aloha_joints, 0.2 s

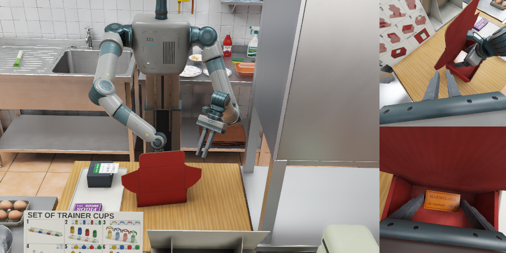R joints 75 6 -118 72 58 -50 78, 700 26 27, 37 6 -93, 17 -99 0, 114. L joints 31 19 -12 111 39 -103 -8, 664 204 239, 43 -31 -84, -58 -81 0, 19. Torso joints 927. Base. Camera 2089 94 1264, -85 3 -53, 2 100 3
[0.539, 0.340, -0.202, 1.944, 0.674, -1.798, -0.133, 0.15, 1.316, 0.096, -2.057, 1.258, 1.012, -0.878, 1.356, 0.89, 0.927, 0.000, 0.000, 0.000]

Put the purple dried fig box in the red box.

[0.539, 0.340, -0.202, 1.944, 0.675, -1.798, -0.133, 0.15, 1.324, 0.101, -2.055, 1.272, 1.013, -0.885, 1.359, 0.89, 0.928, 0.000, 0.000, 0.000]
